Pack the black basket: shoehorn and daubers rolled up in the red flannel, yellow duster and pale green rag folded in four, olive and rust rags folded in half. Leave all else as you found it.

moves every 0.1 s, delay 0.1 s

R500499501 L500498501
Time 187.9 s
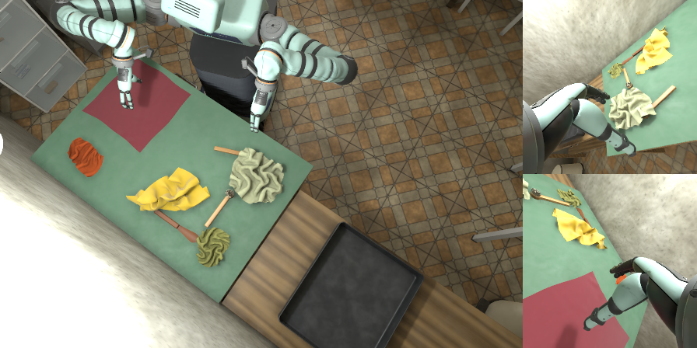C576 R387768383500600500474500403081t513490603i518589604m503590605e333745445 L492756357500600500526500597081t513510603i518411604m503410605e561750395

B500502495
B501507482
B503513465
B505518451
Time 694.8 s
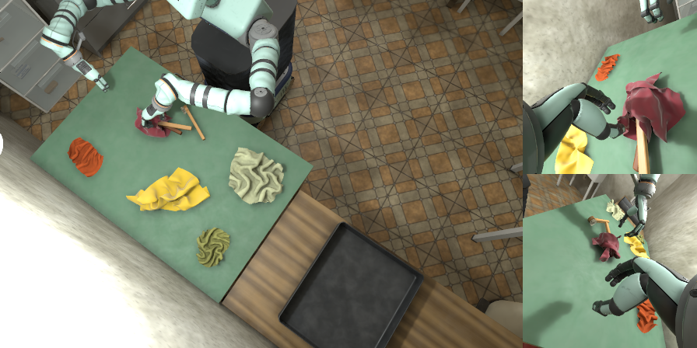C576 R346790406500600500570500429040t513513605i518566605m503566605e329773488 L404789367499600499586501551030t513482604i518439605m503439605e498744365

R501498500 L534498492501483499500
L534498493500483499500
L534498493500483499500
L533499493500483499500
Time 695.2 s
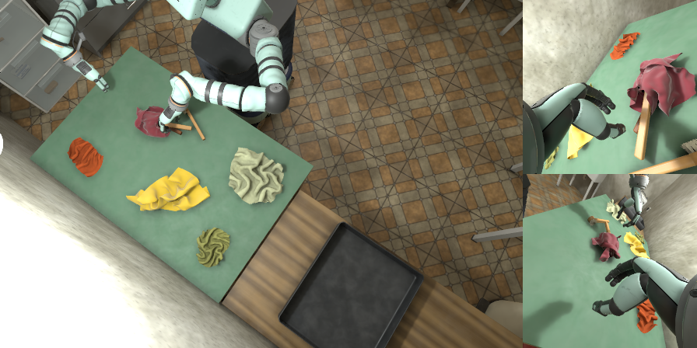C576 R346790406500600500570500429040t513513605i518566605m503566605e329773488 L418789363499600500570501572030t513482604i518439605m503439605e509742367

L530501494500483499500
L525505496500483499500
L520508498500484499500
L515511499500484499500
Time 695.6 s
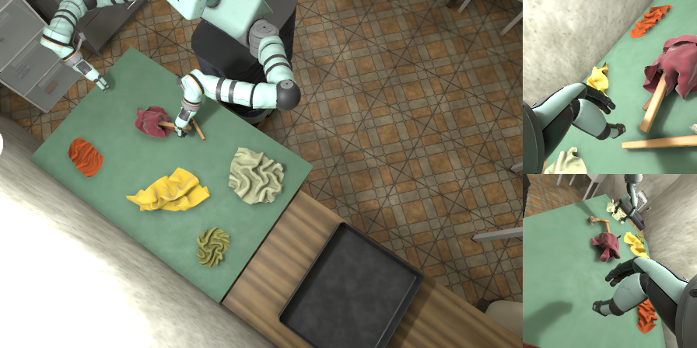C576 R346790406500600500570500429040t513513605i518566605m503566605e329773488 L429792361499600500549501587030t513482604i518439605m503439605e515741369

L511511500500486500500
L506506501500492500500
hold
hold
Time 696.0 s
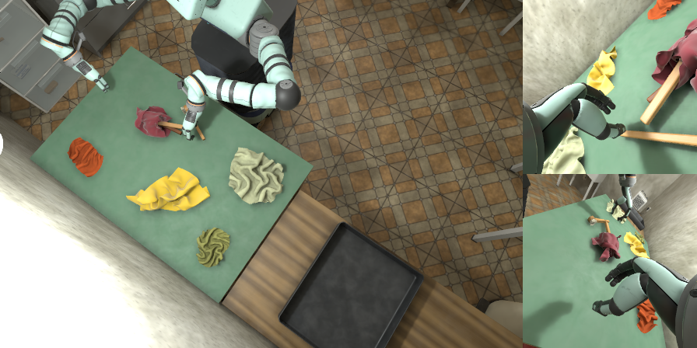C576 R346790406500600500570500429040t513513605i518566605m503566605e329773488 L432795361500600500537500593030t513482604i518439605m503439605e515741368

L496503500500501500500t500499500i500502500m500501500
L492508499500503500500t500497500i500503500
L491510498500503500500t501486497i500509498m500505499
L492509498500503500500t500497499i500503499m500502499
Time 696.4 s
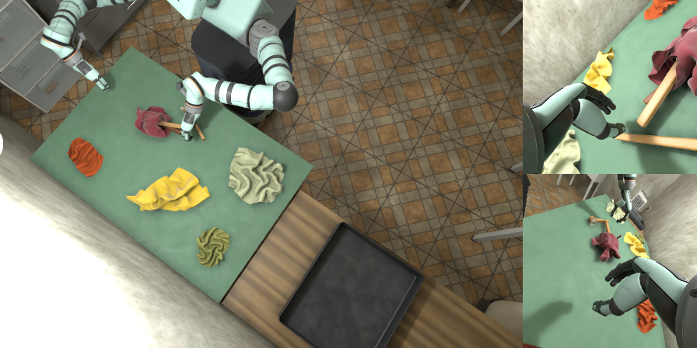C576 R346790406500600500570500429040t513513605i518566605m503566605e329773488 L429798360500600500540500592023t513478604i518443605m503441605e512742367

L492509498500503500500t501487497i500509498m500506499
L492510499500503500500t499505501i500497501m500500501
L494511500
L497512501499502500500t499508502
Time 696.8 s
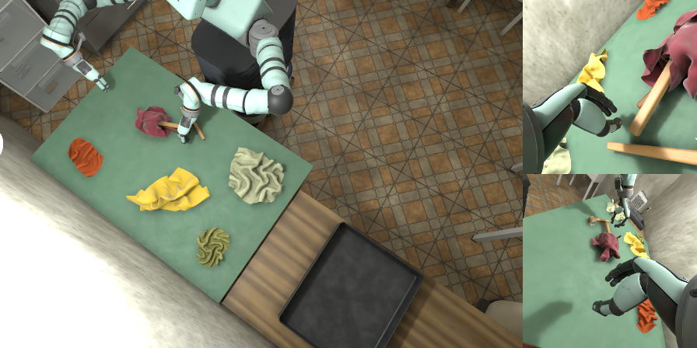C576 R346790406500600500570500429040t513513605i518566605m503566605e329773488 L426804359500600500543500590018t513475603i518445605m503443605e509745366

L498512502m500499500
L497511503500501501500
L494508505
L491505506
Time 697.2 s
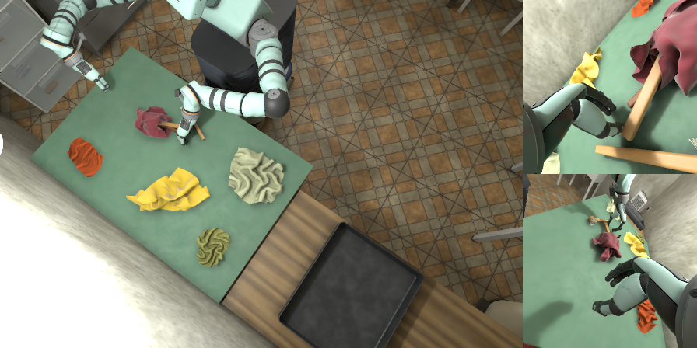C576 R346790406500600500570500429040t513513605i518566605m503566605e329773488 L424809361500600500545500589024t513479605i518443605m503442605e506748364

L489501507e483498499
L489499508
L489498508500500500500
L488498508
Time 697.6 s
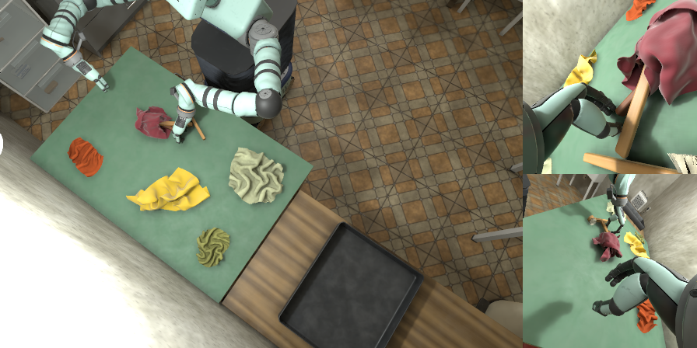C576 R346790406500600500570500429040t513513605i518566605m503566605e329773488 L418810363500600500545500589024t513479605i518443605m503442605e499746364

L489499507
L492499505
L496498503
hold
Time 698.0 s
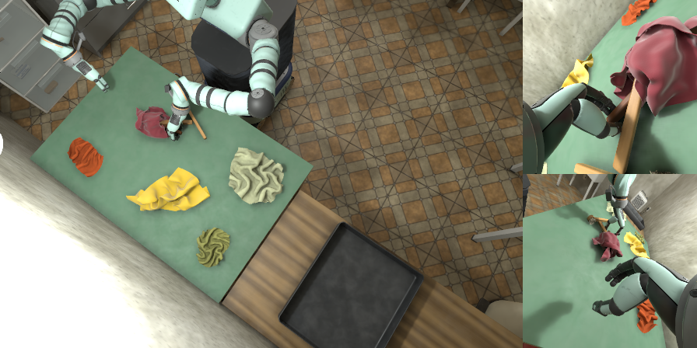C576 R346790406500600500570500429040t513513605i518566605m503566605e329773488 L414810365500600500545500589024t513479605i518443605m503442605e495746365

hold
hold
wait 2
Lt500494500i500504500m500505500
Li500505500
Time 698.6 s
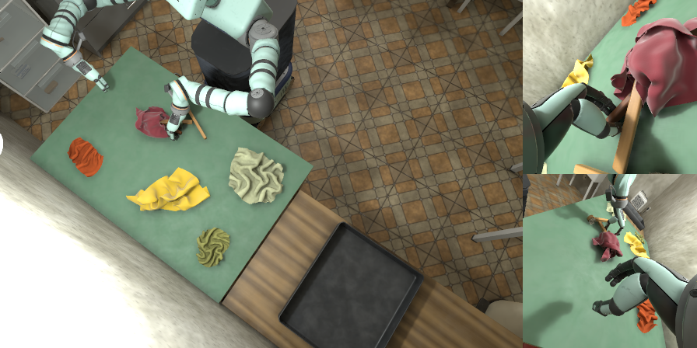C576 R346790406500600500570500429040t513513605i518566605m503566605e329773488 L414810366500600500545500589022t513478605i518443605m503443605e495746365

Lt500494500i500505500m500505500
Lt500495500i500505500m500505500
Lt500495500i500505500m500505500
Lt500495500i500505500m500506500
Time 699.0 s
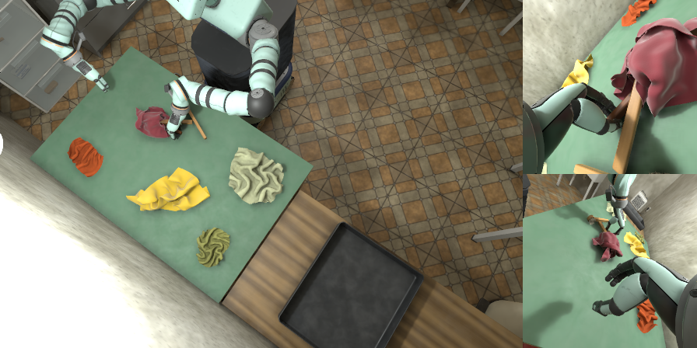C576 R346790406500600500570500429040t513513605i518566605m503566605e329773488 L414810365500600500545500589011t513472605i518449606m503449606e495746365

Lt501490497i500506498m500503498
L501499501t502478490i499513494m500507496
Lt504467482i499520490m501510494
Lt504468482i499521489m501511494
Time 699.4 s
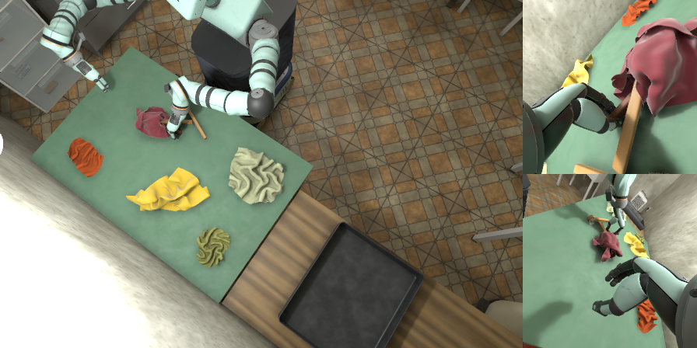C576 R346790406500600500570500429040t513513605i518566605m503566605e329773488 L414810366500600500545500589007t513470604i517450605m503450605e495746365

Lt504468483i499522489m501512494
Li500522489
hold
hold
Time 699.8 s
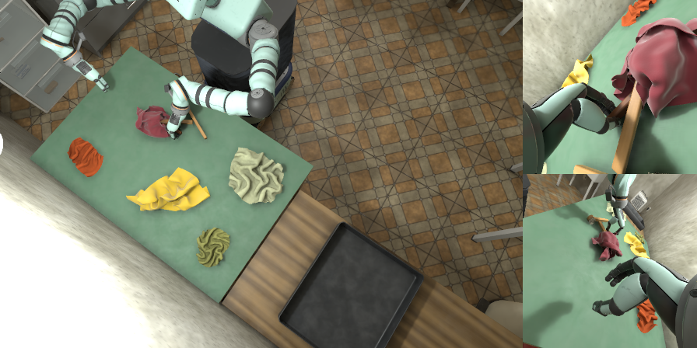C576 R346790406500600500570500429040t513513605i518566605m503566605e329773488 L414810366500600500545500589007t513470604i518451605m504450605e495746365

hold
hold
hold
hold
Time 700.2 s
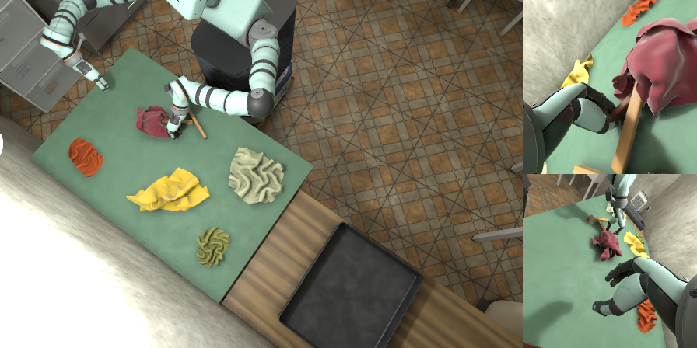C576 R346790406500600500570500429040t513513605i518566605m503566605e329773488 L414810366500600500545500589007t513470604i518451605m504450605e495746365

hold
hold
hold
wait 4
Lt505468482
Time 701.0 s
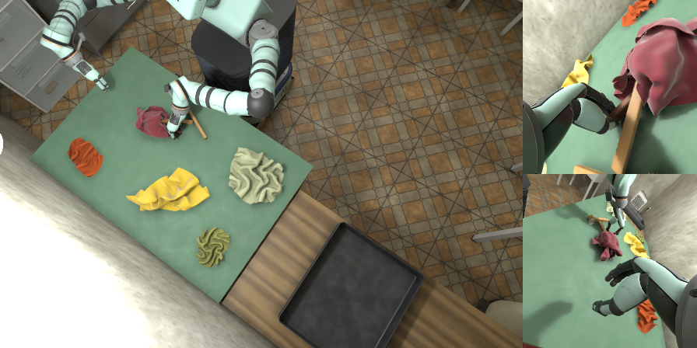C576 R346790406500600500570500429040t513513605i518566605m503566605e329773488 L414810366500600500545500589007t513470604i518451605m504450605e495746365

hold
hold
hold
hold
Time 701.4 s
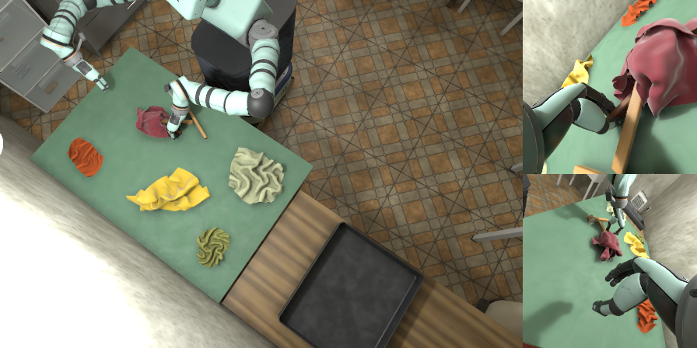C576 R346790406500600500570500429040t513513605i518566605m503566605e329773488 L414810366500600500545500589007t513470604i518451605m504450605e495746365

hold
hold
hold
hold
hold
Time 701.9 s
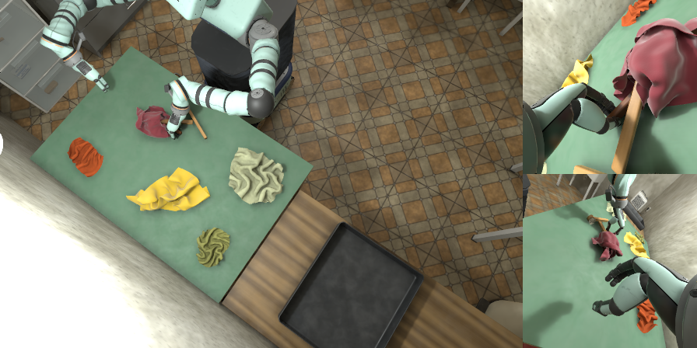C576 R346790406500600500570500429040t513513605i518566605m503566605e329773488 L414810366500600500545500589007t513470604i518451605m504450605e495746365

hold
hold
hold
hold
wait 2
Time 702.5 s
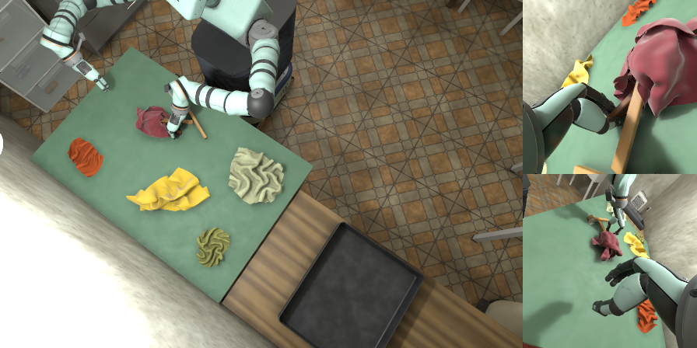C576 R346790406500600500570500429040t513513605i518566605m503566605e329773488 L414810366500600500545500589007t513469604i518451605m504450605e495746365

hold
hold
Lt506469483m500513494
hold
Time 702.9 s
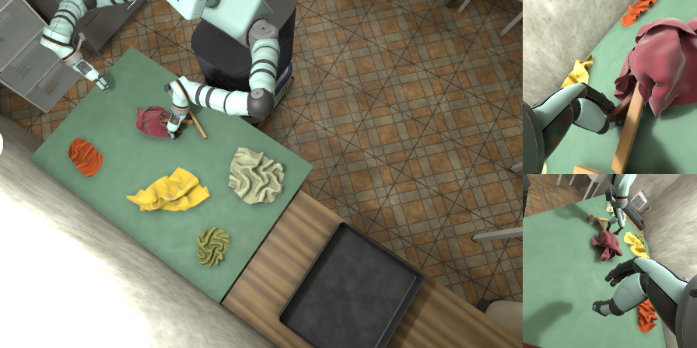C576 R346790406500600500570500429040t513513605i518566605m503566605e329773488 L414810366500600500545500589007t513470604i518451605m504450605e495746365

hold
hold
hold
hold
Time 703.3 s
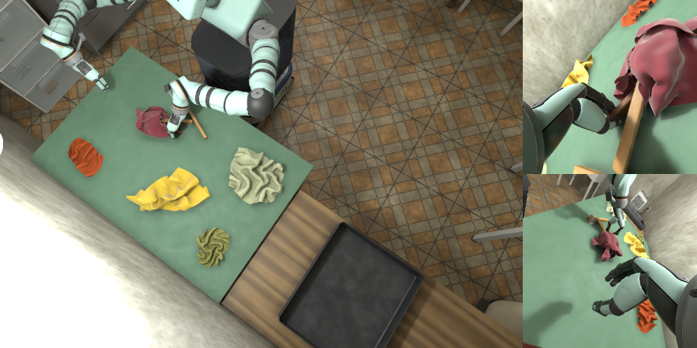C576 R346790406500600500570500429040t513513605i518566605m503566605e329773488 L414810366500600500545500589007t514470604i518451605m505450605e495746365

hold
hold
hold
L501497501
L501492501498500496500
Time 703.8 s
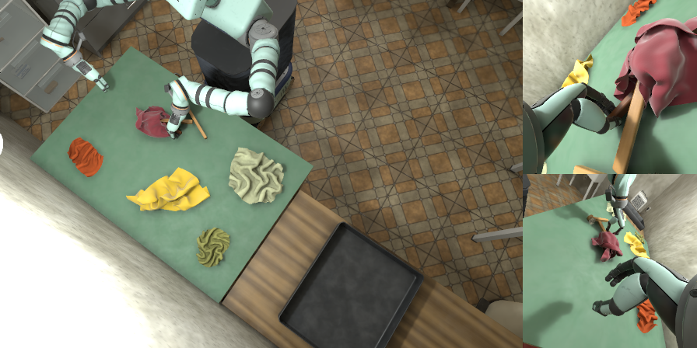C576 R346790406500600500570500429040t513513605i518566605m503566605e329773488 L414810366500600500545500589007t514470604i518451605m505450605e495746365

L501486500496500492500
L500483500495500491500
L501482501495500491500
L501483501495500491500
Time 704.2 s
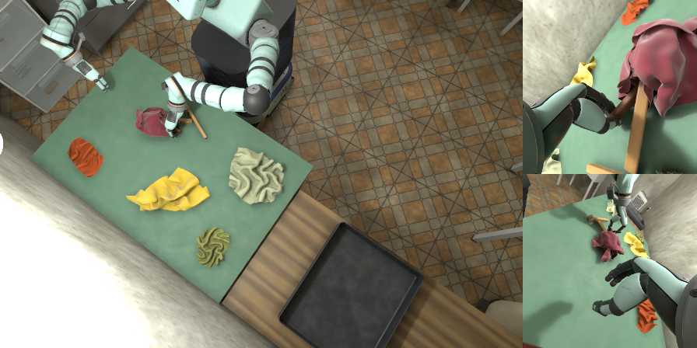C576 R346790406500600500570500429040t513513605i518566605m503566605e329773488 L415804365511599494545500589007t514470604i518451605m505451605e490740367

L500483501495500491500
L499483501495500490500
L498484502495500490500
L496484502495500491500
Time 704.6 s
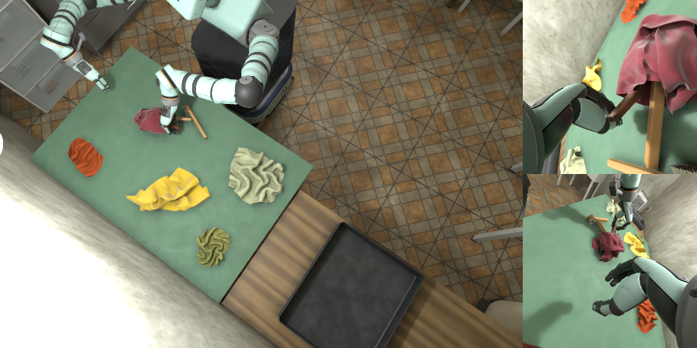C576 R346790406500600500570500429040t513513605i518566605m503566605e329773488 L415797365525596487545500589006t515470604i518450605m505451605e483734371

L496484503495500491500
L496484503495500491500
L496484503495500491500
L496484503495500491500
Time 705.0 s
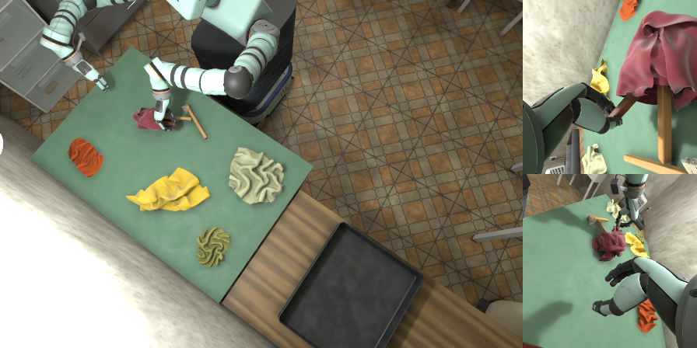C576 R346790406500600500570500429040t513513605i518566605m503566605e329773488 L413791366539590480545501589006t515470604i518450605m505451605e476729377

L496484504495500491500
L495485504495500491500t502468483
L494485504496500491500
L494485505496500491500
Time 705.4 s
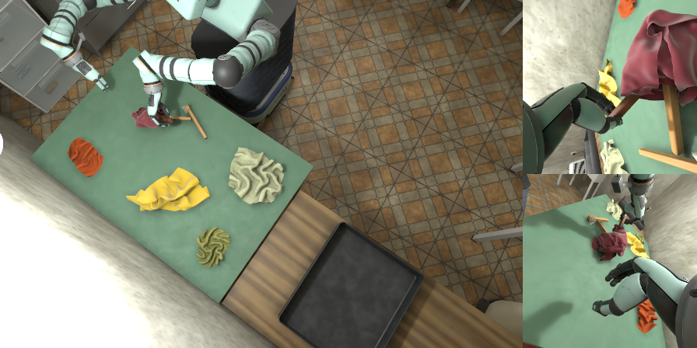C576 R346790406500600500570500429040t513513605i518566605m503566605e329773488 L411784367551582474545500589006t515470604i518450605m505451605e468725383

L493486505495500492500
L493487505495500492500
L493487505495500491500
L492487505495500491500
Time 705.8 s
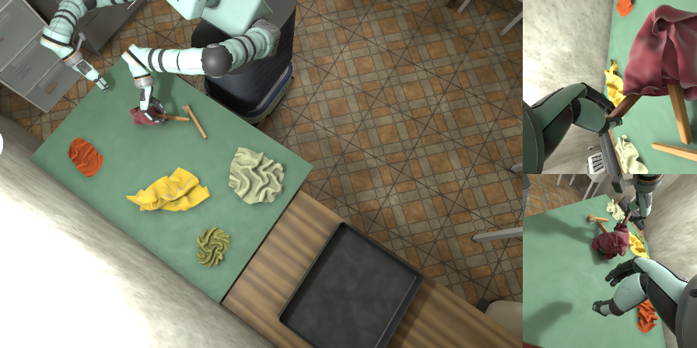C576 R346790406500600500570500429040t513513605i518566605m503566605e329773488 L407779369562572469545500589006t514470604i518451605m505451605e460723391

L492487506495500491500
L492487506495500491500
L493488505495500492500
L497492503497501495500
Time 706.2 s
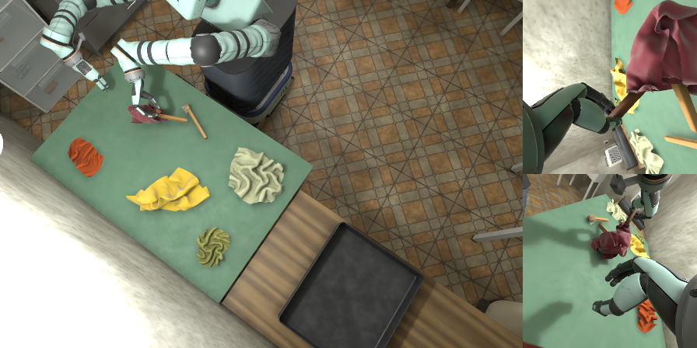C576 R346790406500600500570500429040t513513605i518566605m503566605e329773488 L403773371571560464545500589006t514470604i518451605m505451605e453722398

L500496501
hold
hold
hold
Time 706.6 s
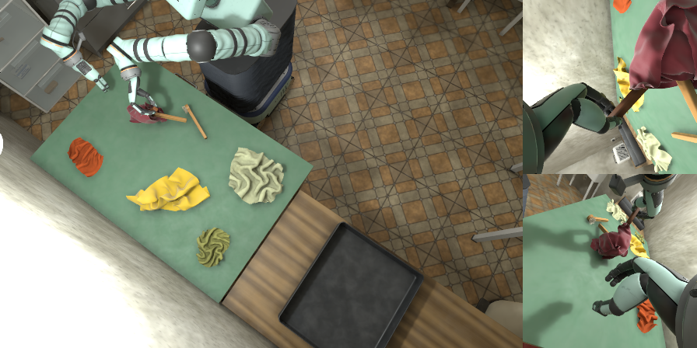C576 R346790406500600500570500429040t513513605i518566605m503566605e329773488 L403772371573557462546500589006t514470604i518451605m505451605e452722399

hold
hold
L503499500
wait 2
L501498501
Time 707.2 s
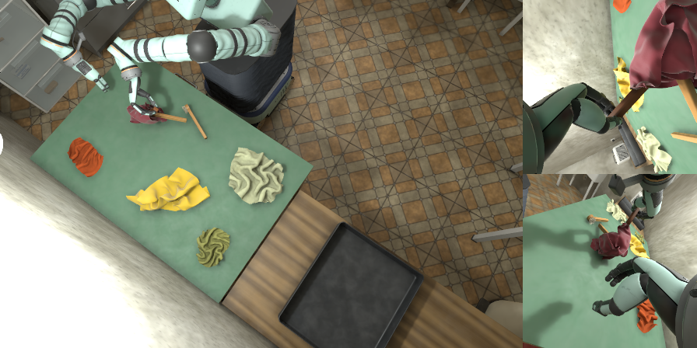C576 R346790406500600500570500429040t513513605i518566605m503566605e329773488 L403772371573557462546501589006t514470604i518451605m505451605e453722399

hold
L503495500500499500500
L505491499500499499500
L506488498499500498500
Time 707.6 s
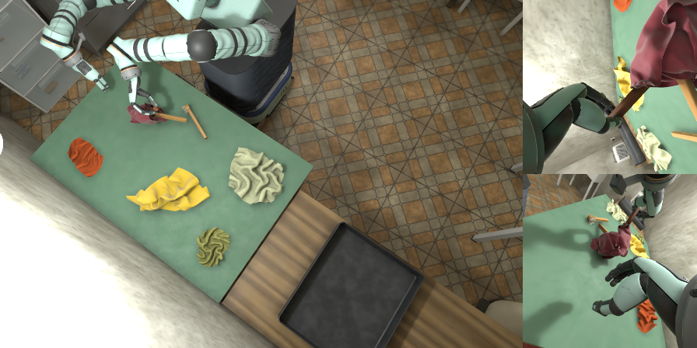C576 R346790406500600500570500429040t513513605i518566605m503566605e329773488 L404771371574557463545500589006t514470604i518451605m505451605e453721399

L507487497
L507487497499500498500
L507487498499500498500
L507487498499500498500
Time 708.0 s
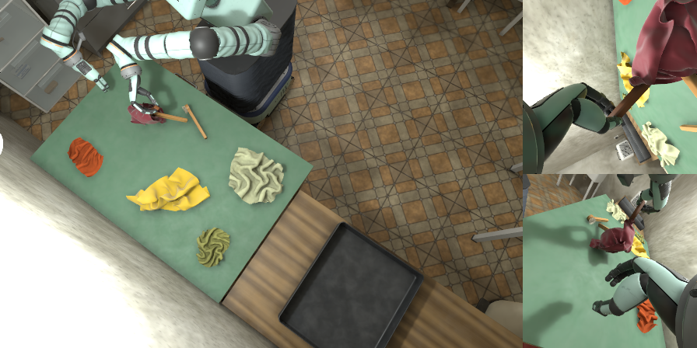C576 R346790406500600500570500429040t513513605i518566605m503566605e329773488 L406765370575554462545500589006t514470604i518451605m505451605e455719400

L507487498499500498500e502501496
L507487498499500498500t501468483
L507487498499500498500
L505489499499500498500
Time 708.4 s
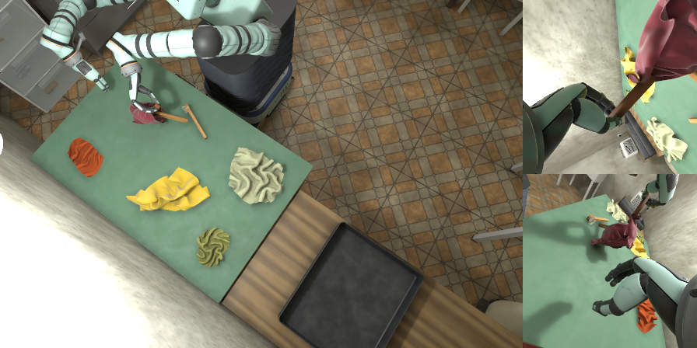C576 R346790406500600500570500429040t513513605i518566605m503566605e329773488 L409760368577551461545500589006t514470604i518451605m505451605e458717400

L503494500
L502498500
hold
hold
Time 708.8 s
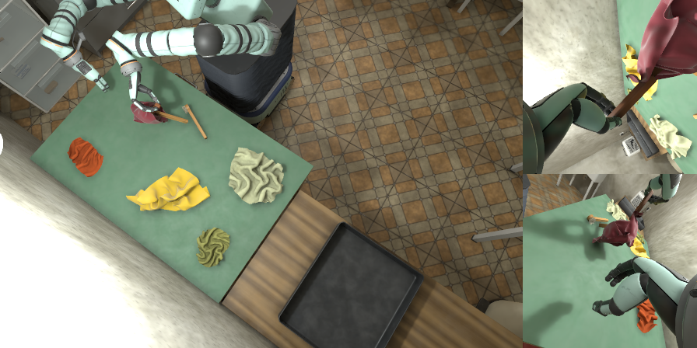C576 R346790406500600500570500429040t513513605i518566605m503566605e329773488 L409759368577550461545500589007t514470604i518451605m505451605e458717400

hold
hold
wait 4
R497498502 L500497501498500497500
R492498503 L499496502495500492500
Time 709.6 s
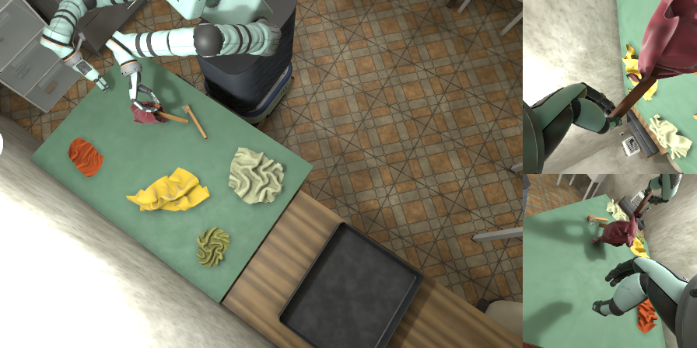C576 R345790406500600500570500429040t513513605i518566605m503566605e329773488 L409759368578548460545500589007t514470604i518451605m505451605e457717401

R490499503 L498496504495500490500
R490499502 L498496503495500491500
R491498502 L498496503495500491500
R491497503 L498495503495500490500
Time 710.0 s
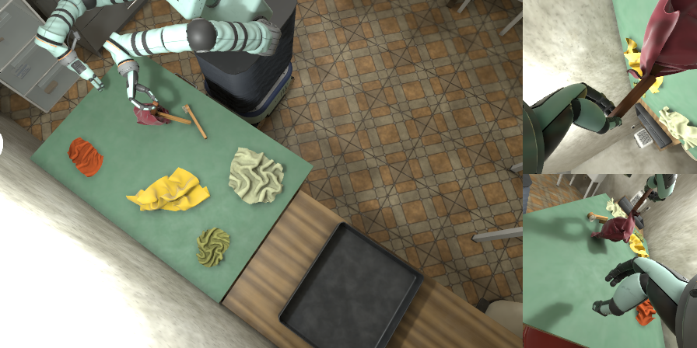C576 R340790407500600500570500429040t513513605i518566605m503566605e329773489 L407757369585532457545500589007t514470604i518451605m505451605e452718406

R490498503 L499496503495500490500
R491498503 L499496503495501491500
R491498502 L498496502495501491500
R492498502 L499496502495500491500
